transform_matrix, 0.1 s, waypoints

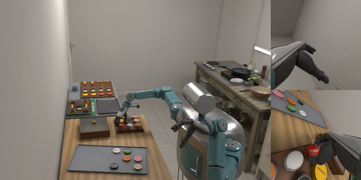R 351 -585 55, 1 0 -100, 94 34 1, 43, tips 15 18 124, 24 76 125, 6 75 125. L 455 260 468, 88 9 -46, -45 -8 -89, 96, tips 15 12 123, 21 -106 124, 4 -106 125. Base. Camera 1036 1012 1059, -41 -83 -38, -90 44 3
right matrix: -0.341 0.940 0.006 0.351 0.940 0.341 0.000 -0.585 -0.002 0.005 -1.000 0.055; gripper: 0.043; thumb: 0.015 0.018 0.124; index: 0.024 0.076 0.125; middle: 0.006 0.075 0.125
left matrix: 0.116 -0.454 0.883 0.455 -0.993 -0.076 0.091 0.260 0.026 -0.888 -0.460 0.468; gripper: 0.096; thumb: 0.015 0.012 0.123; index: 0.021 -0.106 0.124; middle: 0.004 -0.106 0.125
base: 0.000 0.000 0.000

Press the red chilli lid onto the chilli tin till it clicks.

right matrix: -0.342 0.940 0.005 0.348 0.940 0.342 0.000 -0.586 -0.002 0.004 -1.000 0.035; gripper: 0.028; thumb: 0.019 0.062 0.107; index: 0.021 0.052 0.119; middle: 0.005 0.055 0.118
left matrix: 0.115 -0.449 0.886 0.454 -0.993 -0.082 0.088 0.259 0.033 -0.890 -0.455 0.469
